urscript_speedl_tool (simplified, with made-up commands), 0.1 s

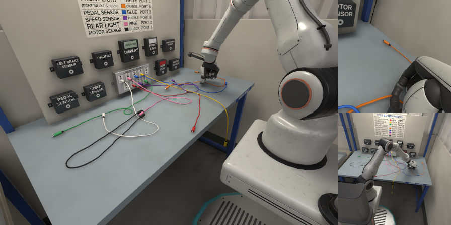R 220 414 1061, -12 99 8, 43 -2 90, 0, tips 25 58 154, 27 73 156, 9 64 89, -14 61 80, -31 59 72. Base. Camera 422, -1 52 86, 100 2 0

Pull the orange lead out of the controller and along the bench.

speedl(in_tool([-0.009, 0.032, -0.008, -0.05, 0.07, 0.16]), a=5)
rq_move(255)
set_thumb([0.000, 0.000, 0.000])
set_index([0.000, 0.000, 0.000])
set_middle([0.000, 0.000, 0.000])
set_ring([0.000, 0.000, 0.000])
set_little([0.000, 0.000, 0.000])
set_base([0.000, 0.000, 0.00])
